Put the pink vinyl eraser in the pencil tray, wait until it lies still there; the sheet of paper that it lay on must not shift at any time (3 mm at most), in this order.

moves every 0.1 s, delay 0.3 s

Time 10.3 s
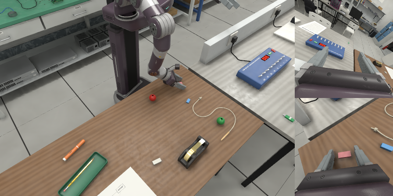C549 R553718464576563514518500402063e514613447 L626638540559533426432471433094e563556584

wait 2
R500499500499500500494
hold
R499499501500500500500
hold
R499498500
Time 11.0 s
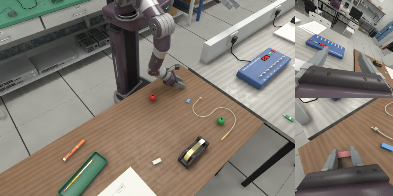C549 R553718464576563514518500402039e515613447 L626638540559533426432471433094e563556584

R499495500
R499490500
R498483500500501500500
R496477499500503500500
R492472497500508501500
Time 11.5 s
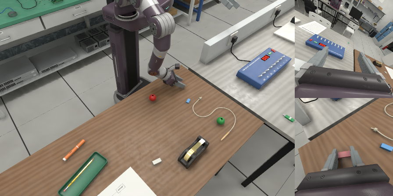C549 R553717464576563514518500402039e515612447 L626638540559533426432471433094e563556584

R487469494500513501500
R479469492501516501500
R473472490501517501500
R467478487500517501500
R463486486500517502500
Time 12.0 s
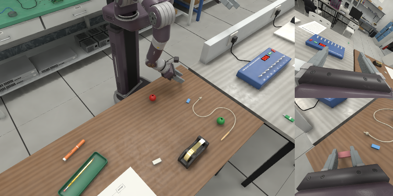C549 R549704463576565505506500400039e513600447 L626638540559533426432471433094e563556584

R461493485500517502500
R462497485500517502500
R466499488500514501500
R473500491500511501500
R481500494500508501500
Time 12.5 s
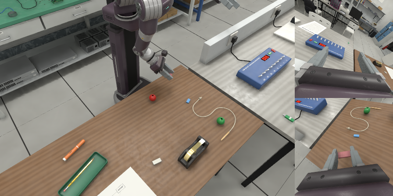C549 R532694456572567482475500403039e499592442 L626638540559533426432471433094e563556584

R488500496500505501500
R494500499
R498499500500501500500
hold
hold
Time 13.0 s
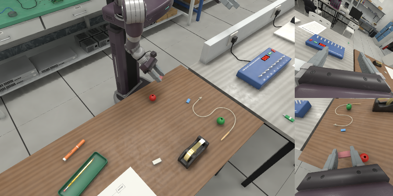C549 R519694451566568469458500409039e486593439 L626638540559533426432471433094e563556584

hold
R499500501 B500496500
B500489500
B500481500
B500474501
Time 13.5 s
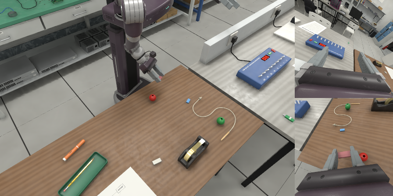C549 R519694451566568468457500410039e486593439 L626638540559533426432471433094e563556584

B500466501
B499459501
B499453501
B499448501
B500442500
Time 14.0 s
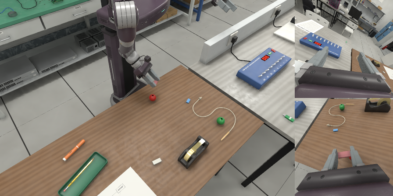C549 R511694440566568468457500410039e479593430 L618638530559533426432471432094e556556575

B500438500
B499434501
B499432501
B499430501
B499429501
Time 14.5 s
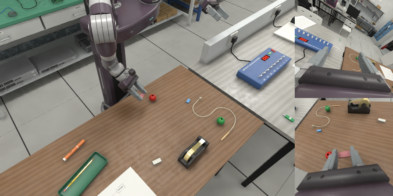C549 R493694416566568469457500410039e461593407 L600638505559533427432471432094e539556552

B500428502
B500429501
B499431501
B499434501
B499437501
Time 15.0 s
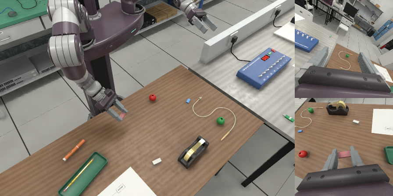C549 R470694385566568469458500409039e439593376 L576638475560533427433471432094e516556522

B500441501
B500445501
B499451501
B499458501
B500464500
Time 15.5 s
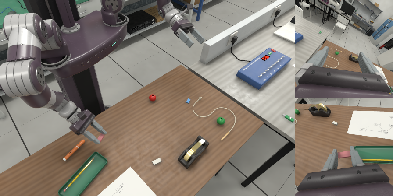C549 R449694357567568469458500409039e418593348 L555638447560533427433471432094e494556493

B500471500
B500479500
B500487500
B500494500
hold
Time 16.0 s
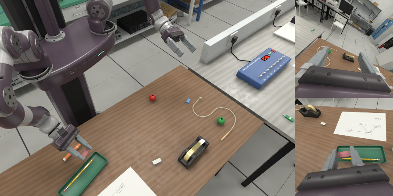C549 R438694341567568470458500409039e405593330 L544638431560533427433471431094e481556476

hold
hold
hold
R501505498
R503511496
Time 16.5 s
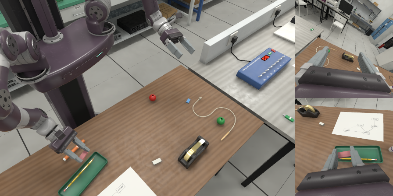C549 R437694339566568469458500409039e403593327 L543638430560533427433471432094e479556473

R505518492
R506524490
R506526491
R505525493500501500500
R502522495
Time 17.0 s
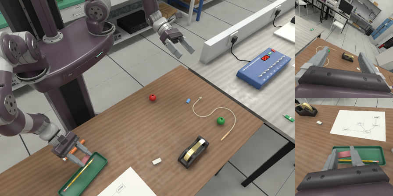C549 R438701336567568469458500409039e405598327 L542638430560533427433471432094e479556473

R500518498
R500514500
R500511501
R499508501
R499505501500500500514
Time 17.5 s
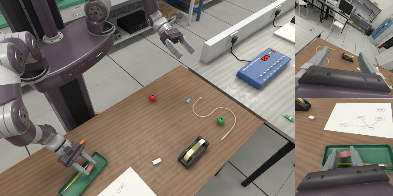C549 R440713333567568469458500409039e408610326 L542638430560533427433471432094e479556473

R499501500500500500510
hold
hold
hold
hold
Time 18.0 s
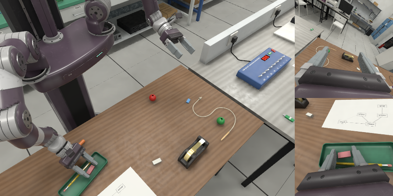C549 R440717333567568469458500409049e408614326 L542638430560533427433471432094e479556473

R500494501
R499487501
R497477502
R493469504500500500540
R484463507500500500540
R476460511500500500540
R475464512500499499512
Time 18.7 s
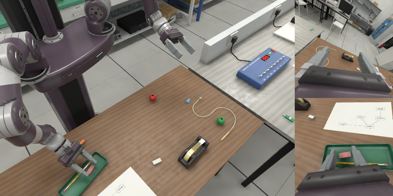C549 R440711334566568469457500410049e407608326 L542638430560533427433471432094e479556473

R478471511
R484480508500500500500
R491488505
R496494503
hold
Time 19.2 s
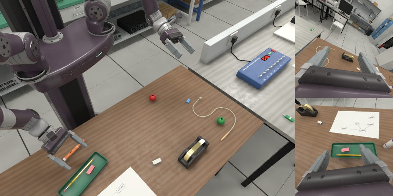C549 R429693339567568469458500409094e390591326 L542638430560533427433471432094e479556473

hold
hold
hold
hold
hold
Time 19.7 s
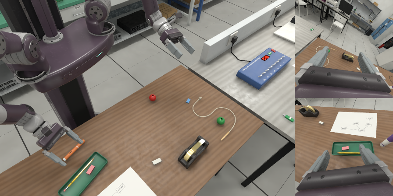C549 R427689340566568469458500409094e386588327 L542638430560533427433471432094e479556473

hold
hold
hold
hold
hold
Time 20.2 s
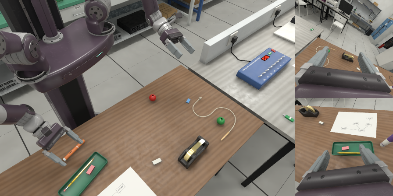C549 R427689340566568469458500409094e386588327 L542638430560533427433471432094e479556473

hold
hold
hold
hold
hold
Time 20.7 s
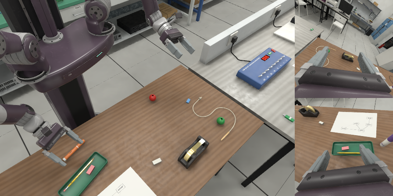C549 R427689340566568469458500409094e386588327 L542638430560533427433471432094e479556473

hold
hold
hold
hold
hold
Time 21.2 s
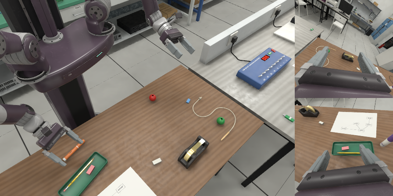C549 R427689340566568469458500409094e386588327 L542638430560533427433471432094e479556473

hold
hold
hold
hold
hold
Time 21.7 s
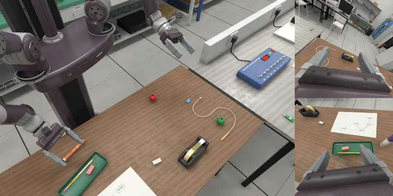C549 R427689340566568469458500409094e386588327 L542638430560533427433471432094e479556473

hold
hold
hold
hold
hold
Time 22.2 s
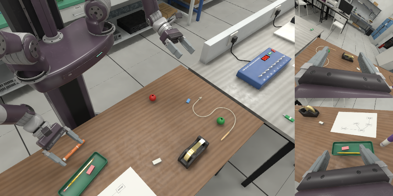C549 R427689340566568469458500409094e386588327 L542638430560533427433471432094e479556473

hold
hold
hold
hold
hold
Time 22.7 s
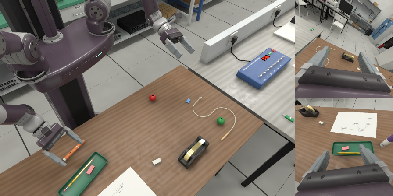C549 R427689340566568469458500409094e386588327 L542638430560533427433471432094e479556473

done
